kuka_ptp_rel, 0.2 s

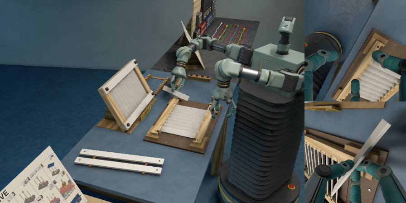R joints 106 97 -106 119 -106 63 -2, 427 -447 903, 54 26 -80, -82 -2 -57, 0, tips 0 -11 147, 6 4 146, -5 4 146. L joints 108 8 -92 59 -118 123 7, 586 42 1031, 0 0 -100, 100 -4 0, 68, tips 0 42 147, 37 -21 146, -36 -21 146. Torso joints 280. Base. Camera 1714 896 1886, -55 -67 -50, -77 64 0

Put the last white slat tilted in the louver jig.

R: PTP_REL {A1 -1.06, A2 -0.78, A3 -0.95, A4 1.92, A5 4.58, A6 -3.48, A7 -6.05}
R: GRIP(16.5)
